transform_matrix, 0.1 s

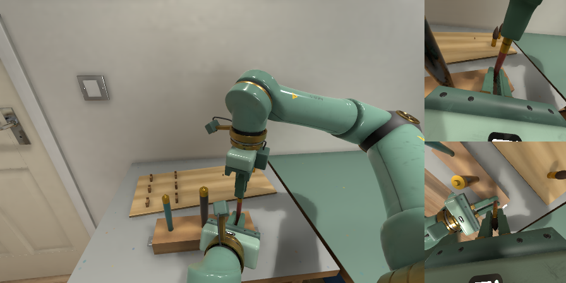R 405 -295 977, 2 1 -100, 47 -88 0, 12. L 404 -294 885, 51 -78 -36, -84 -54 0, 9. Base. Head -38 27. Camera 205 -57 1256, 70 -55 -46, -61 -79 0
right matrix: 0.882 0.472 0.017 0.405 0.472 -0.882 0.005 -0.295 0.018 0.004 -1.000 0.977; gripper: 0.012
left matrix: 0.196 -0.840 0.505 0.404 -0.304 -0.542 -0.783 -0.294 0.932 0.000 -0.362 0.885; gripper: 0.009
base: 0.000 0.000 0.000
head: -0.662 0.472

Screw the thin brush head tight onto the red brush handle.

right matrix: 1.000 -0.023 0.019 0.405 -0.024 -1.000 0.008 -0.295 0.019 -0.008 -1.000 0.977; gripper: 0.008
left matrix: 0.197 -0.840 0.505 0.405 -0.302 -0.542 -0.784 -0.294 0.933 0.002 -0.360 0.884; gripper: 0.000
head: -0.660 0.472
